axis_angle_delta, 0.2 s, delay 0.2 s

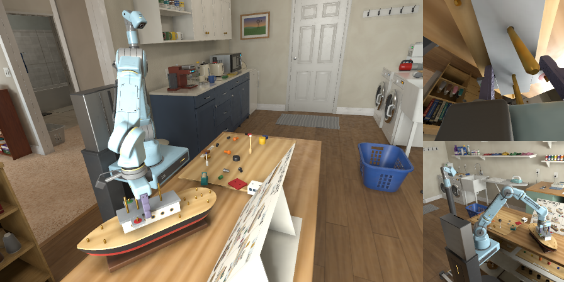R 388 -409 973, 1 0 -100, 81 -58 1, 67. Base. Camera 840 -836 1390, -40 83 -39, 91 41 -6

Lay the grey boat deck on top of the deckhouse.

position: -0.1 0.1 1.2
base: 0.0 0.0 0.0
